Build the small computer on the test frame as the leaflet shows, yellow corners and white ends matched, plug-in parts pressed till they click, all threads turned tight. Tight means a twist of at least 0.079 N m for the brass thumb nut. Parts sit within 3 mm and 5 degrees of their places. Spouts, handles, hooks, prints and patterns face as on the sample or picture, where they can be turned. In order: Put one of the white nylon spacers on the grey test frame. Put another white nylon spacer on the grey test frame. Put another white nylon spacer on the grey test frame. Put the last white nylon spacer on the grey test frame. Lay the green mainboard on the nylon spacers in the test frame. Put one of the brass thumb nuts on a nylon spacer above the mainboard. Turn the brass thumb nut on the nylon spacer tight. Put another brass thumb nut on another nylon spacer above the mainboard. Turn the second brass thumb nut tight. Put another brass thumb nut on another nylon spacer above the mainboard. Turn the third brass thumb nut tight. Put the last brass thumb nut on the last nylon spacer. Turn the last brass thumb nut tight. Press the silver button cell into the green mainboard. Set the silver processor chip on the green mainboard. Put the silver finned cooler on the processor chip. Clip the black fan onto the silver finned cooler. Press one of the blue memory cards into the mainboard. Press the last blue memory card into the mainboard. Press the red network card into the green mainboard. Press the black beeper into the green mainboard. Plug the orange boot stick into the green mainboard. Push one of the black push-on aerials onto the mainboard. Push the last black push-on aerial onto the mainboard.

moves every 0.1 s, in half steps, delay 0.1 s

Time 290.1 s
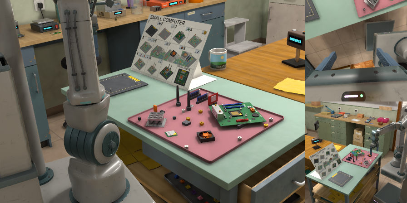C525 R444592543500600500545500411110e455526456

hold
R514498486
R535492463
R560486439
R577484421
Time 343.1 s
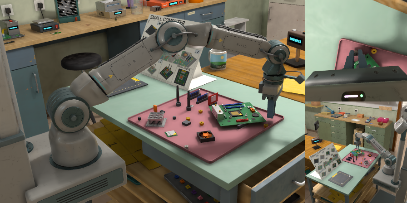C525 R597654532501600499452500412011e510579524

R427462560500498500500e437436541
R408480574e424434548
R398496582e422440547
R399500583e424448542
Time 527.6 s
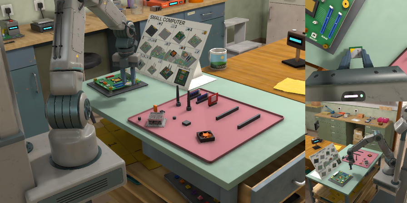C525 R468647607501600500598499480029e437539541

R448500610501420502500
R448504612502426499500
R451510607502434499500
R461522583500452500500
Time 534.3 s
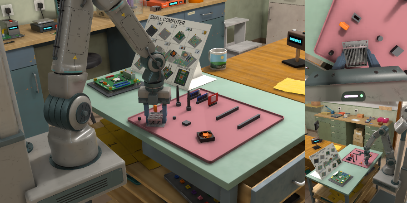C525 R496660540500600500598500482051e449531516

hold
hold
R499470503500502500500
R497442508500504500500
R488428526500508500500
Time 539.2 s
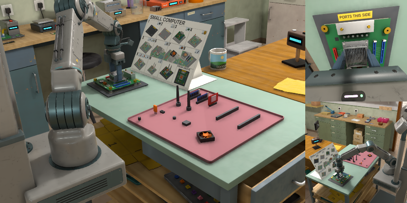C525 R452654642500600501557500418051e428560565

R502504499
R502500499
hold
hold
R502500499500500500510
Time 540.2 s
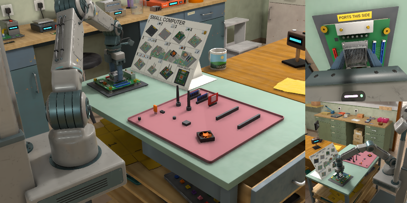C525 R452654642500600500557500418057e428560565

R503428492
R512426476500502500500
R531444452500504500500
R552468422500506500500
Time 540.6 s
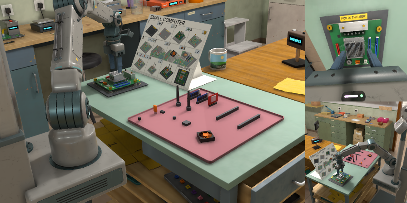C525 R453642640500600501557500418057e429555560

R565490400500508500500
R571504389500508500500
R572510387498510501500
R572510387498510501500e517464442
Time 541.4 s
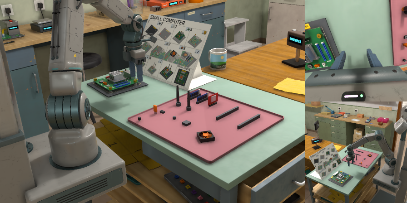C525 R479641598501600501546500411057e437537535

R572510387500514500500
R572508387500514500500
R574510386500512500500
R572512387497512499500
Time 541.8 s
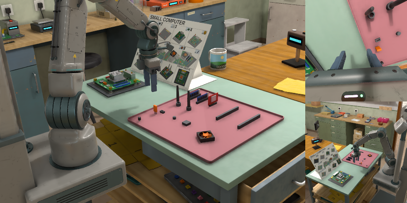C525 R494643575500600501537501407057e442533525

R572510387497514499500
R572510387498514501500
R572510387500512500500e530502489
R572512385499510498500e532504494
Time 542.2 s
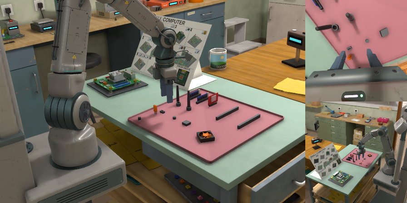C525 R509645551500600500528500404057e448532520

R572510387499510498500
R572510387500510500500
R571512389500510500500
R568516393498508501500
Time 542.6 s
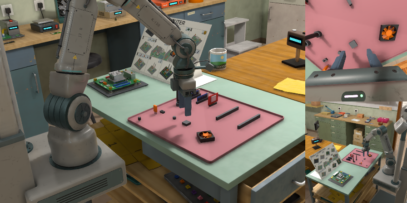C525 R524647528500600501521501402057e456533518

R559524409497506499500
R542536435499504498500
R523534464
R510520486500502500500
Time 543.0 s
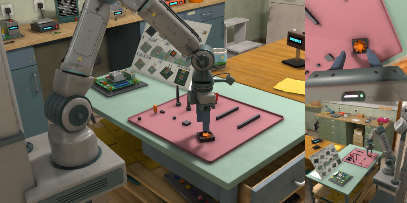C525 R535652509500600500517500401057e468537518

hold
hold
hold
hold
R500512500
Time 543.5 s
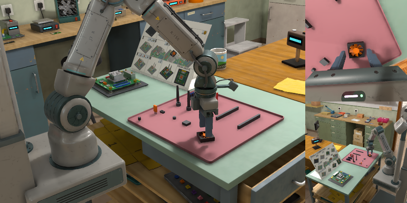C525 R537655507500600500516500401057e471538518

R500524500500498500500
R498526501
R498520501
R500512500
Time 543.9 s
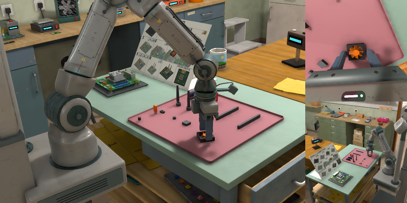C525 R537658507500600500517500401057e473540519

R500508500
hold
hold
hold
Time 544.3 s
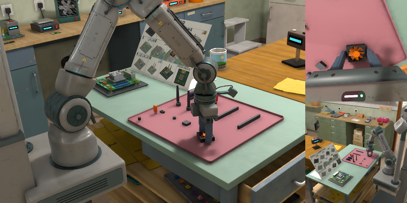C525 R536660507500600500517500401057e474540519

R502500499500500500460
R502500499500500500460
R500500500500500500460
R500500500500500500490
R500500500500500500490
R500500500500500500490
hold
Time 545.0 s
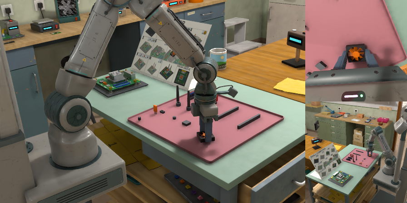C525 R536660507500600500517500401047e474540519

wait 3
R500466500
R497432503
R489408515500496500500e436468484
R477412535500494500500e430468484
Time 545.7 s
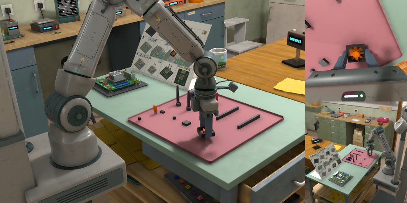C525 R536653508500600500517500401047e470538517

R461432562500494500500
R447458585500494500500
R437484603500492500500
R429496612500490500500
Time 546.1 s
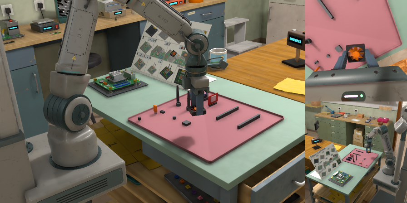C525 R529639519501600500521500402047e456532514

R426500614501490502500
R426500614501488502500
R428500613500488500500
R428500613500488500500
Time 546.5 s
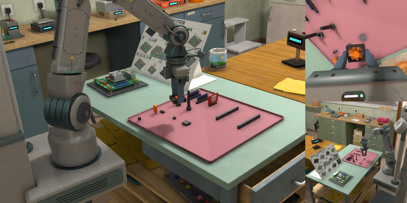C525 R515639542500600500528500404047e448530514

R428500615501488502500
R428500615501488502500
R428500613502488499500
R428500613502488499500e477512545
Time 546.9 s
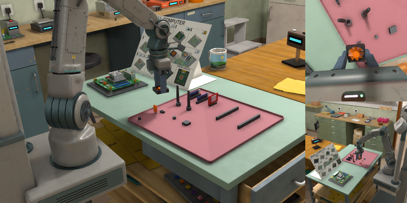C525 R500639566500600500536499407047e444531520

R428500613500488500500
R428500615501488502500
R428500613501488502500
R428500613503488501500
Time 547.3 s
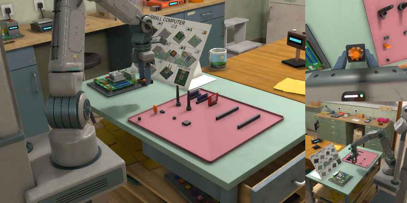C525 R485639589501600499544499410047e439534530

R428500613502488499500
R428500613502490499500
R428500613500490500500
R428500613500492500500e473548570
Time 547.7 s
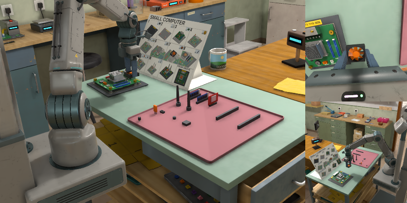C525 R470639613501600500551500414047e435540542

R431504610500492500500e473554570
R436510601503494501500e476556567
R453524578503496501500
R468532551502496499500
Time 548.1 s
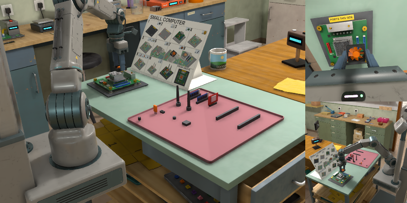C525 R456640635501600500556499417047e430551557

R485524523
R497510508
R502500499
hold
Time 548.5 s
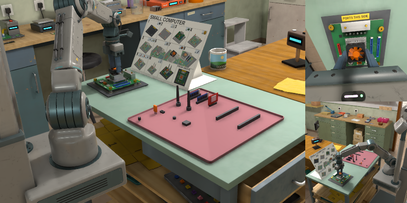C525 R452644642501600500557500418047e429557562

hold
R499502498
R499506498
R499510498
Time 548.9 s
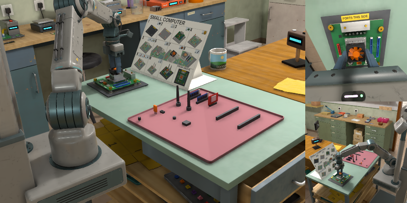C525 R452645642501600500557500418047e429556562

R502508499
R502508499
R500508500
hold
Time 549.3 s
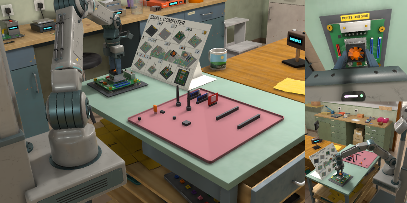C525 R452646642501600501557500418047e429557562

hold
R500508500
R500512500
R500516500
R500522500498500501500
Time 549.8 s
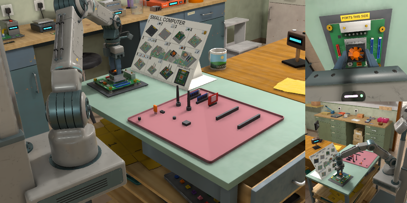C525 R452647642501600501557500418047e429557563

R502524499
R502528499
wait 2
R500516500
R500502500
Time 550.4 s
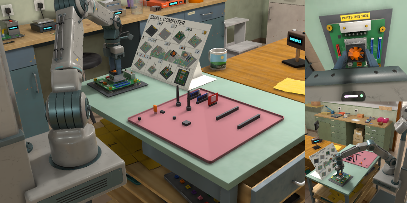C525 R452647642500600501557500418047e429558563

R499500498
hold
hold
R502500499500500500510
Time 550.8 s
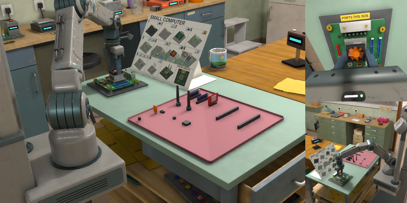C525 R452647642501600500557500418047e429557563

R502500499500500500507
hold
hold
R499484498
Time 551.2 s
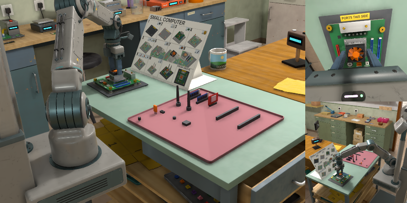C525 R452647642501600500557500418057e429557563

R501458497
R514440491
R533444479
R559464463500498500463
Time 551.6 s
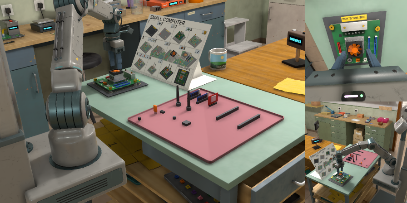C525 R454638641501600501557500418054e430555560

R581486448
R596502438500498500500
R603510433498498501500
R605512432500496500500
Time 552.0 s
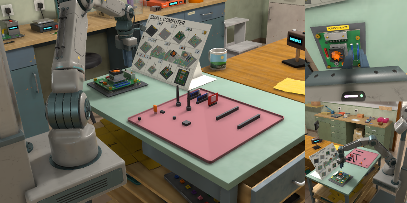C525 R470636630501600501558500419017e436549554

R605514432500496500500
R603514433500496500500
R603514433e539496485
R603514433500496500500e540500487
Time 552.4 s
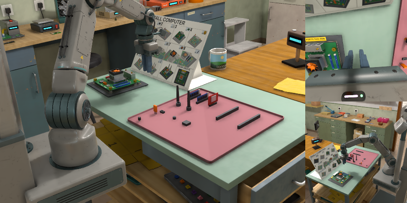C525 R492639616500600500560500420017e445546549

R602514431500496500500
R604514430499496498500
R605514432499496498500
R603514433
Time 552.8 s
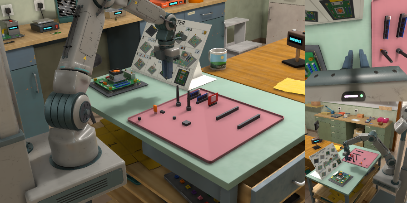C525 R513642602500600500563500422017e454546546

R605514432500498500500
R601516434500498500500
R598520437500498500500
R579528449500498500500
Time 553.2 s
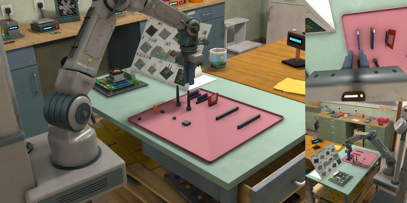C525 R534645588500600500564500423017e466549544

R555538464
R529534480
R512518493
hold
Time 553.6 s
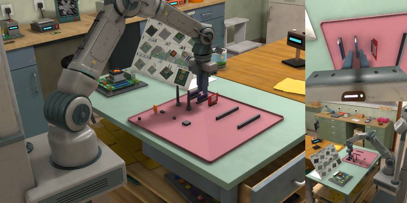C525 R544652581500600500565500424017e475553543

hold
hold
hold
R500514500
R500528500
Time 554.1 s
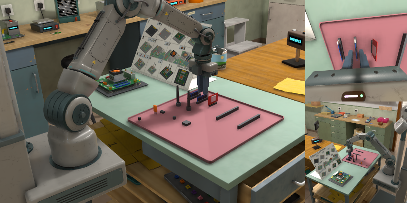C525 R544652581500600500565500424017e475554543

R500530500
R499522498
R499514498
R500510500
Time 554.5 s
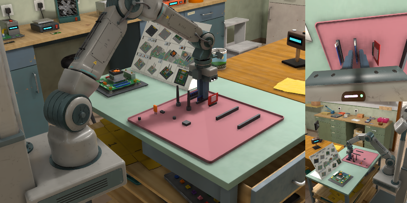C525 R544657581500600500565500424017e476555544

hold
hold
R500498500500500500484
hold
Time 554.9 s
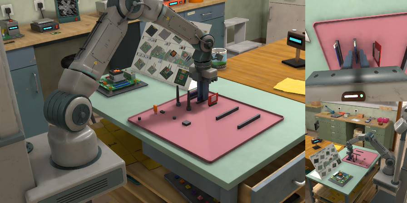C525 R544658581500600500565500424017e477556545

hold
hold
hold
hold
R498472501e487490501
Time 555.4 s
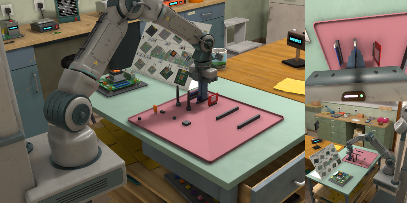C525 R544658581500600500565500424002e477556545

R493444503
R473432514
R452446525
R424466542498502501500
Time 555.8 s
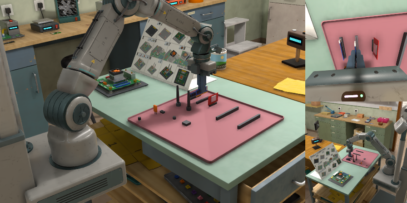C525 R542649582500600501564500424002e473552543

R403482554
R392494560500504500500
R389498562
R389500562500504500500
